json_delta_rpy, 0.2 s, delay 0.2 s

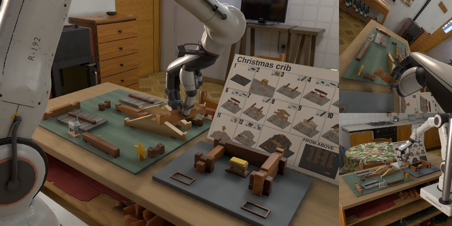R 606 53 146, 1 0 -100, 33 94 0, 16, tips 22 47 177, 34 85 178, 9 84 178, -15 61 79, -31 60 72. Base. Camera -101 -455 502, 72 57 -39, 62 -78 1

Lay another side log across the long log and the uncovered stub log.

{"arm": {"position": {"x": -1.8, "y": -41.3, "z": -10.3}, "rotation": {"roll": -0.3, "pitch": 0.3, "yaw": 7.4}, "grip": 0.01}}
